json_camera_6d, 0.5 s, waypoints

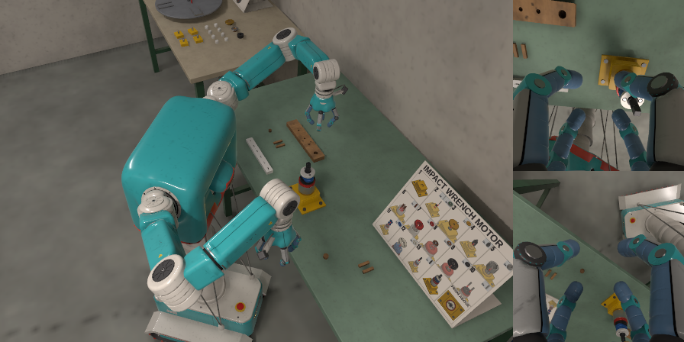R 55 206 1168, 2 68 73, -31 -69 65, 51, tips 0 -32 123, 33 0 123, 0 32 123, -33 0 123. L 225 -169 1596, 2 68 73, 97 17 -19, 44, tips 0 29 123, 29 0 123, 0 -29 123, -29 0 123. Base. Camera 1329, -2 -68 -73
{"right": {"position": [0.055, 0.206, 1.168], "rotation": [-0.950, 0.240, -0.197, -0.310, -0.693, 0.651], "gripper": 0.051, "thumb": [0.000, -0.032, 0.123], "index": [0.033, 0.000, 0.123], "middle": [0.000, 0.032, 0.123], "ring": [-0.033, 0.000, 0.123]}, "left": {"position": [0.225, -0.169, 1.596], "rotation": [0.256, -0.709, 0.657, 0.966, 0.174, -0.190], "gripper": 0.044, "thumb": [0.000, 0.029, 0.123], "index": [0.029, 0.000, 0.123], "middle": [0.000, -0.029, 0.123], "ring": [-0.029, 0.000, 0.123]}, "base": [0.000, 0.000, 0.000]}

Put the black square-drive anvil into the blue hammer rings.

{"done": true}
